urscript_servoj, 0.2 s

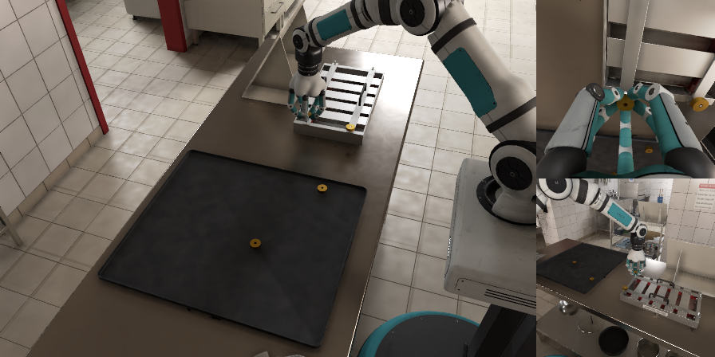R joints 33 48 77 0 54 -167, 602 -346 78, 0 0 -100, -70 72 0, 20, tips 0 -18 146, 18 -6 146, 11 15 146, -10 14 146, -18 -6 146. Torso joints 742. Base. Camera 273 784 933, 28 -67 -69, -94 -35 -4
servoj([0.5681, 0.8435, 1.3495, -0.0015, 0.9450, -2.9113])
rq_move(223)
set_thumb([0.000, -0.018, 0.146])
set_index([0.018, -0.006, 0.146])
set_middle([0.011, 0.015, 0.146])
set_ring([-0.010, 0.014, 0.146])
set_little([-0.018, -0.006, 0.146])
set_torso([0.742])
set_base([0.000, 0.000, 0.0000])

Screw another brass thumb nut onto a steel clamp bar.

servoj([0.5677, 0.8532, 1.3480, -0.0015, 0.9369, -2.9109])
rq_move(247)
set_thumb([0.000, -0.009, 0.141])
set_index([0.003, -0.004, 0.138])
set_middle([0.001, 0.004, 0.138])
set_ring([-0.002, 0.004, 0.139])
set_little([-0.004, -0.003, 0.138])
set_base([0.000, 0.000, 0.0002])
